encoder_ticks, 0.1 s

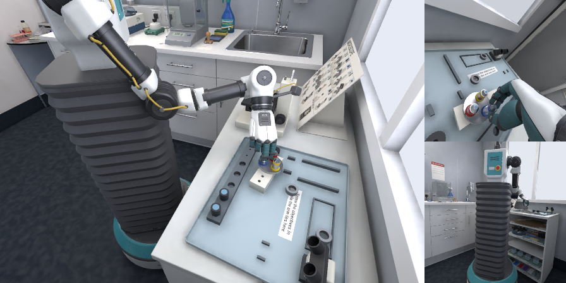R joints 22 -1 78 -38 -103 92, 455 -333 905, 0 0 -100, -16 -99 0, 13, tips 14 32 124, 24 61 125, 6 59 125, -10 43 56, -22 42 51. Torso joints 449. Base. Camera 224 -801 1382, 11 76 -65, 99 -16 -3
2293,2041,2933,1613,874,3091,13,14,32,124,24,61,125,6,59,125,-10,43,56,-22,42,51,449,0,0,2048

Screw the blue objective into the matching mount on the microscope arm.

2286,2041,2946,1612,887,3065,0,14,34,124,24,60,125,6,58,125,-10,44,56,-21,41,52,449,0,0,2048
